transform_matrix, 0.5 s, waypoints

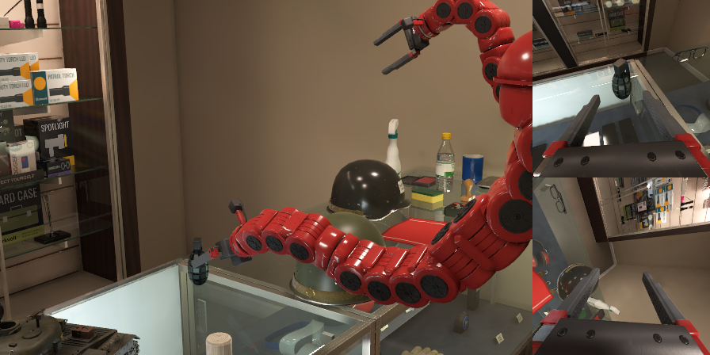R 732 -424 1486, 86 -7 -51, 47 -28 84, 80. L 837 165 1050, 85 -19 -50, -22 -97 0, 80. Camera -171 1182 1577, 62 -75 -23, -77 -63 -2
right matrix: 0.202 0.469 0.860 0.732 0.958 -0.277 -0.074 -0.424 0.204 0.838 -0.505 1.486; gripper: 0.080
left matrix: 0.485 -0.223 0.845 0.837 -0.109 -0.975 -0.194 0.165 0.867 0.002 -0.497 1.050; gripper: 0.080

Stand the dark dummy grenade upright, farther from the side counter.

right matrix: 0.201 0.470 0.860 0.732 0.958 -0.277 -0.072 -0.424 0.204 0.838 -0.506 1.486
left matrix: 0.490 -0.225 0.842 0.915 -0.113 -0.974 -0.195 0.149 0.864 0.000 -0.503 1.004; gripper: 0.070
